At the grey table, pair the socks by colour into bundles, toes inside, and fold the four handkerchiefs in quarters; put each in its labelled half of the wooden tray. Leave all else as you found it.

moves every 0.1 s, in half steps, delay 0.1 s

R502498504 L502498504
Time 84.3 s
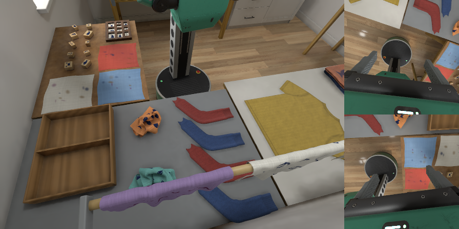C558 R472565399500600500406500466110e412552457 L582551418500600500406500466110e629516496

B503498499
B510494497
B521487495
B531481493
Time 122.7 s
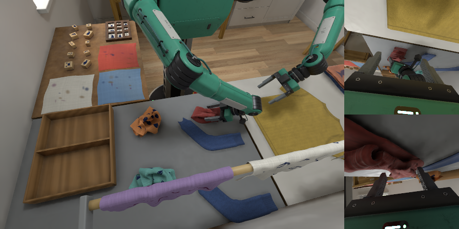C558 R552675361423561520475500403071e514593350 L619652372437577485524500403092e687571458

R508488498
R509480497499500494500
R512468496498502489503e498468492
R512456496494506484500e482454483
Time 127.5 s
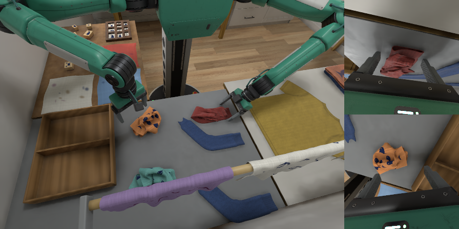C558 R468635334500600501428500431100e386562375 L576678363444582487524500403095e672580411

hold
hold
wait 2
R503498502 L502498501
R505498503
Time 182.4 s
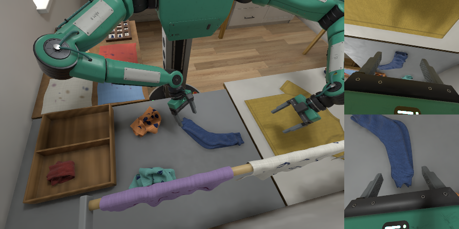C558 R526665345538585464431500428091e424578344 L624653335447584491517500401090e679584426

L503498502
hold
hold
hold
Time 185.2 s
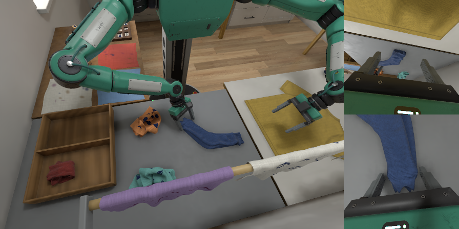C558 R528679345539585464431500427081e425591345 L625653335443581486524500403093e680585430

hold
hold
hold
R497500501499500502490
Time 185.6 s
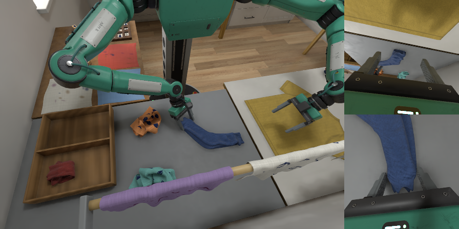C558 R528679345539585464431501427069e425590345 L625652335443581486524500403093e680585430

hold
R497500501500500500497
hold
hold
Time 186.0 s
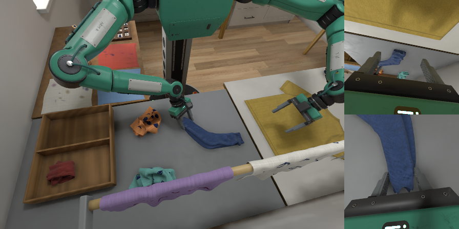C558 R528679345539585465432501427057e425590345 L625653335443581486524500403093e680585430

R497500501497500501490
hold
R499500502500500500497
hold
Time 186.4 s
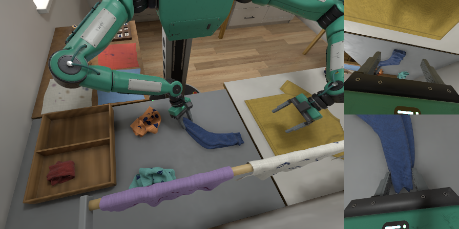C558 R528679345539585464432500427047e425591345 L625652335443581486524500403093e680585430

hold
R497500501500500500490
hold
hold
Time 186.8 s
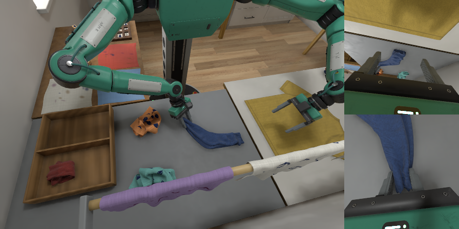C558 R528679345539585464432501427035e425590345 L625653335442581486524500403093e680585430

hold
R498500499499500502490
R500500500499500502490
R500500500500500500497
hold
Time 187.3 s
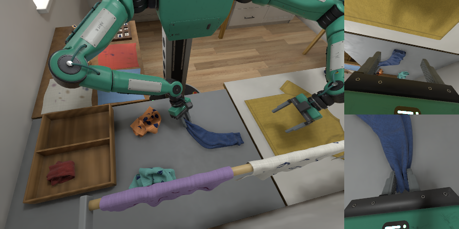C558 R527679345538585464432500427025e425590345 L625652335443581486524500403093e680585430

hold
hold
R499500502498500499490
hold
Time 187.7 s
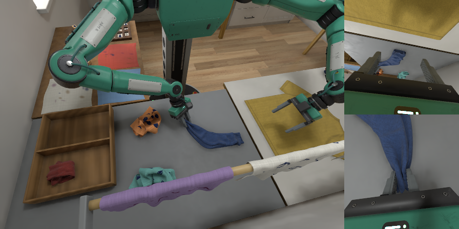C558 R528679345538585465432501427022e425590345 L625652335443581486524500403093e680585430

R497500501500500500497
hold
hold
R499500502499500502494
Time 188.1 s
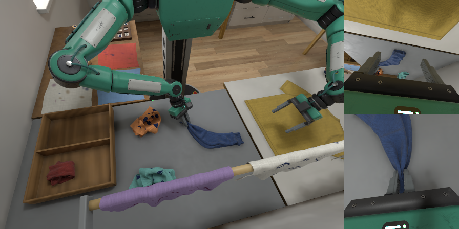C558 R528679345539585464432501427011e424590345 L625653335443581486524500403093e680585430

R499500502499500502494
hold
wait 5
R502484497509498508500
R505470493518496517500
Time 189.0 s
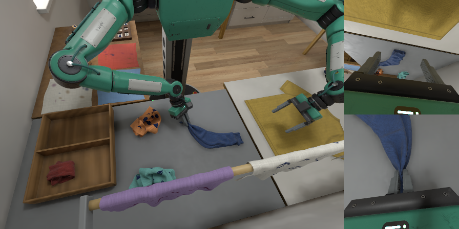C558 R528679345538585464432500427007e425590345 L625653335443581486524500403093e680585430

R507466493520496521500
R509468494521494522500
R510470492520492524500
R511472491520492524500
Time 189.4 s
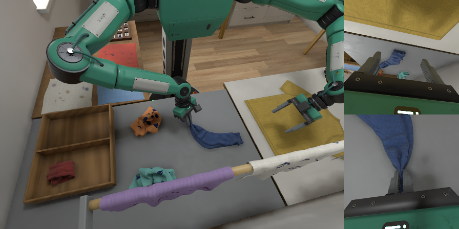C558 R529672343526594478434500425007e434577340 L625653335443581486524500403093e680585430

R512474489522490525500
R512476489521488526500
R512480489521486526500
R515482489520486528500
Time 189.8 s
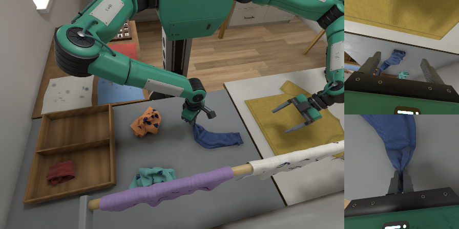C558 R532667341508600494441500419007e446566337 L625653335443581486524500403093e680585430

R515488489520486528500
R515494489518486527500
R516498487517486529500
R516500487516486530500
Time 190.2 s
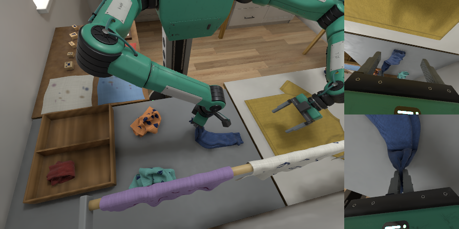C558 R536665338486599508450500413007e461565335 L626653335443581486524500403093e680585430

R518500488514486529500
R519500486514486529500
R519502486514486529500
R518502488511486527500
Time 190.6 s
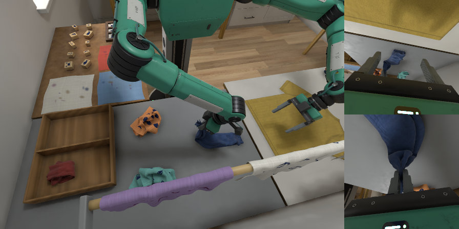C558 R540665335465592516458500409007e479570336 L626653335443581486524500403093e680585430

R516504491507488525500
R519506496505486521500e550570515
R515504496506490516500e514620515
R501504496503496509500e495592511
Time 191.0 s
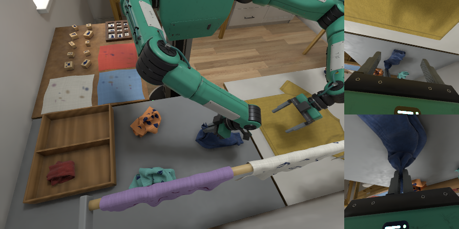C558 R545666333446582519468500405007e494579339 L626653335442581486524500403093e680585430

hold
hold
hold
hold
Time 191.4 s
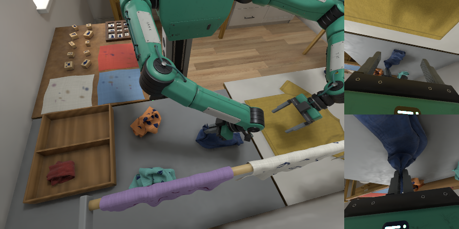C558 R546667332440578519471501404007e493590340 L625653335443581486524500403093e680585430

hold
hold
hold
R496498502
R494498501
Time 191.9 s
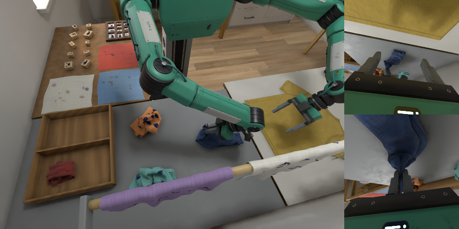C558 R546667332441578518471500404007e493590340 L625653335442581486524500403093e680585430

hold
hold
R499500502500502500500
R505504503500506500500
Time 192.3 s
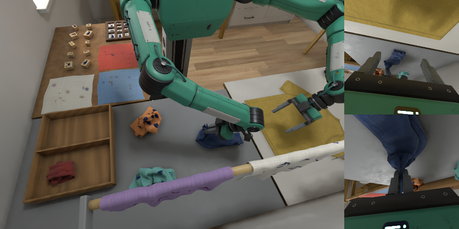C558 R546667332440578518471500404007e492590340 L625653335442581486524500403093e680585430

R512508504498510499500e520504506
R515510503498510499500e524500507
R514510500498510499500e528502509 Le500496490
R514512500e525508510
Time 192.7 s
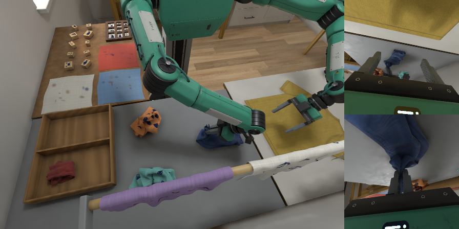C558 R549669332442578522464500407007e495590341 L626653335442581486524500403093e680585430

R513514502500504500500e525512513
R511516502
R509516501500502500500
R509516501
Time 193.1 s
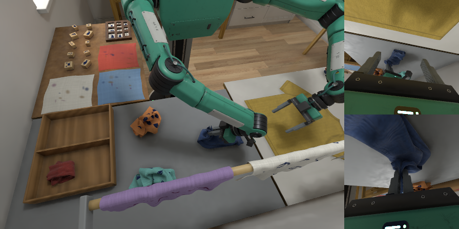C558 R552672332443578524461500408007e500592343 L625653335443581486524500403093e680584430

R508514498
R504510501499500497500
hold
hold
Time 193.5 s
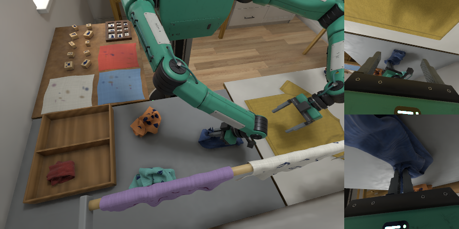C558 R554675332443578525460500408007e503595345 L626653335442581486524500403093e680584430

hold
R498500499498502499510
R499500497498502496530
R502498497498502496500
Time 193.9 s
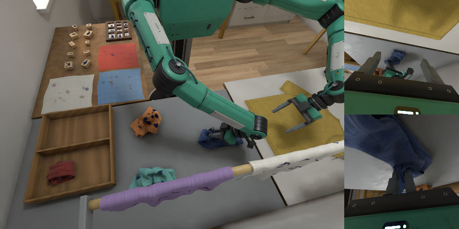C558 R554675332444579525460500409025e503595345 L625653335442581486524500403093e680584430

R502496497498502496527
R504496498498502496500
R506496499499502497527
R507492500499502497500
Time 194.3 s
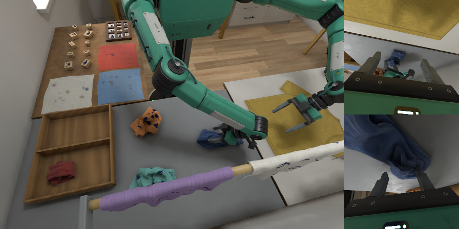C558 R555675331446581525458500409073e502594344 L625653335443581486524500403093e680584430

R507488500498502496503
R508480498496504495500
R507468500496506492500
R507454500493508485500
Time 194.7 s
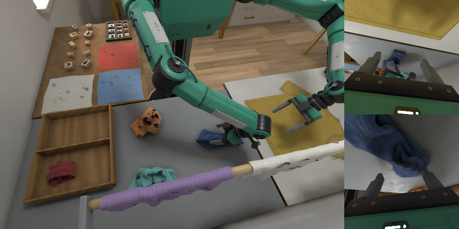C558 R558672330450583525456500410086e502593344 L626653335442581486524500403093e680584430

R506446499491512482500
R502446501488514482500
R497450501490514483504
R486454500490518483500
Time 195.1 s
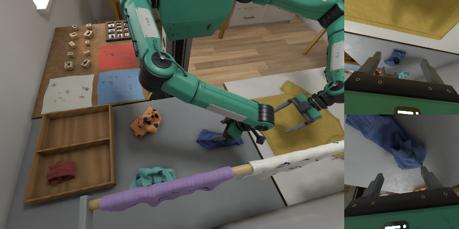C558 R559662330461590522449499414086e493585340 L625653335442581486524500403093e680584430

R471456497489522485500
R455458495489526485500
R444458493487528484505
R435460492486530485500
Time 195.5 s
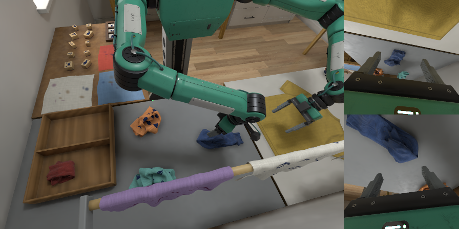C558 R552651328478596519433499425095e476579336 L625653335442581486524500403093e680584430

R430462493487532487500
R426468491488534489500
R423470488488534492505
R426474488490532493500
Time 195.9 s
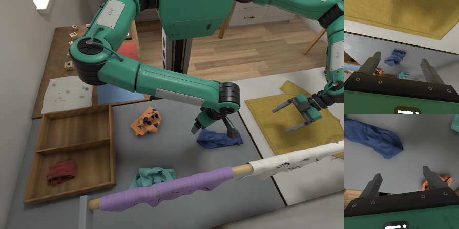C558 R538644326490599513419500442095e452573336 L625652335442581486524500403093e680584430

R429478487491532496500e423484520
R432484490492532497500e432484521
R435486489494532498503
R435488489496532499500
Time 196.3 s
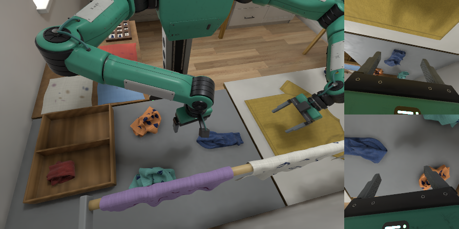C558 R521639322497600506406500467103e434569340 L625653335442581486524500403093e680584430

R433486488496532499500
R431488487496532499500
R431490487496532499504
R430492488496534499500
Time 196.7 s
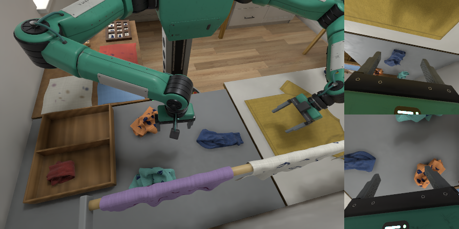C558 R506637319499600503400500492107e420568346 L625652335442581486524500403093e680584430

R429492487497534501500
R429492487497534501500e454494532
R427492486497534501500e456494533
R425494485497534501500e457500534
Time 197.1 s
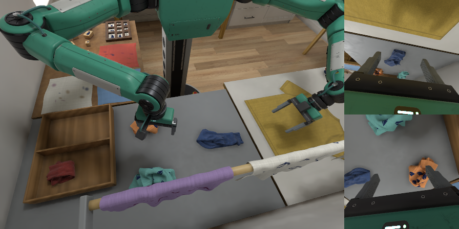C558 R493636315500600501401500515107e408568353 L625652335443581486524500403093e680584430

R429498487499532502500e465504529
R457498492500520500500e480498518
R487498498e499500502
hold
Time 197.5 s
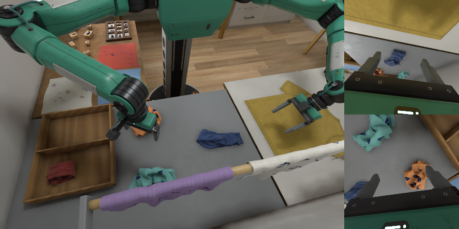C558 R479635312500600500407500537107e399567360 L625653335443581486524500403093e680584430

hold
hold
hold
R499498504
R502498504
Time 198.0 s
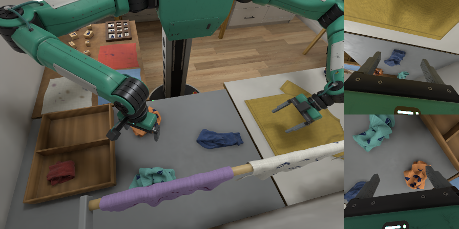C558 R479635312500600500407500537107e399568360 L625653335443581486524500403093e680584430

hold
hold
hold
L465510495500504500500
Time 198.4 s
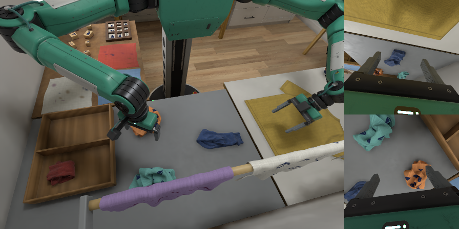C558 R479635312500600500407500536107e399568360 L625652335443581486524500403093e680584430

L430522488500508500500
L417528487500508500500
L421528487500506500500
L427528489500504500500
